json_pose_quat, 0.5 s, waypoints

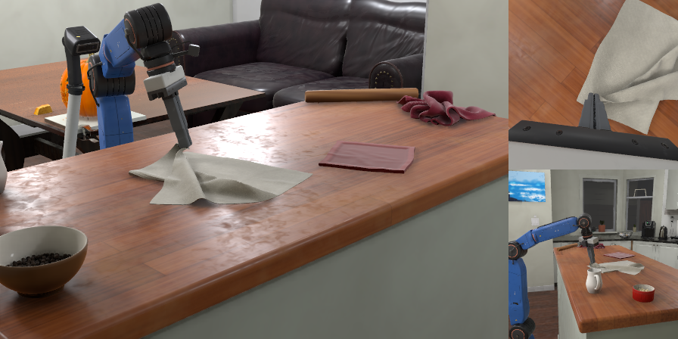R 526 -491 1098, 27 -6 -96, -21 -98 0, 2. Camera 749 -2117 1568, -4 95 -31, 100 3 -1
{"arm": {"position": [0.526, -0.491, 1.098], "rotation": [0.016, 0.985, -0.106, 0.136], "gripper": 0.002}}

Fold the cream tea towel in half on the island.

{"arm": {"position": [0.527, -0.489, 1.086], "rotation": [0.017, 0.985, -0.106, 0.136], "gripper": 0.016}}
